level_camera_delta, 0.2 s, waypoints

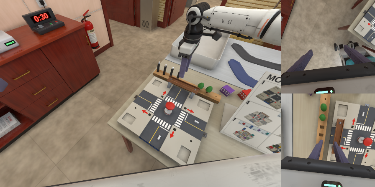R 223 414 452, 8 99 -6, -56 -1 -83, 44. L -366 181 152, 0 100 0, 99 0 13, 128. Base. Camera 1344, 0 80 60, 100 0 0

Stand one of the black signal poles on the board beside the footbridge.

R501500534505500507491 L500500500 B500500500
